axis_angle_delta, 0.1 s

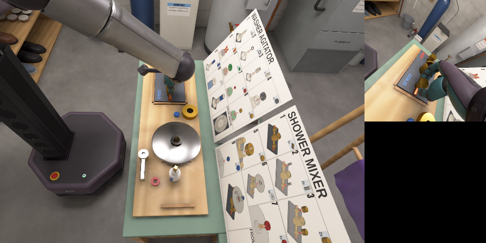R 535 -44 70, 0 0 -100, -4 100 0, 26, tips 15 27 125, 24 68 125, 6 68 125, -10 40 66, -22 39 59. Base. Camera 506 -571 668, 10 53 -84, 100 -4 9

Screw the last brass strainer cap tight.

position: 0.0 0.0 0.0; rotation: 0.00 0.01 -1.00 9.5; gripper: 1.2; thumb: 0.1 0.8 -0.2; index: -0.1 -0.2 -0.1; middle: 0.0 -0.5 -0.2; ring: 0.0 0.0 -0.1; little: 0.0 0.0 -0.1
base: 0.0 0.0 0.0
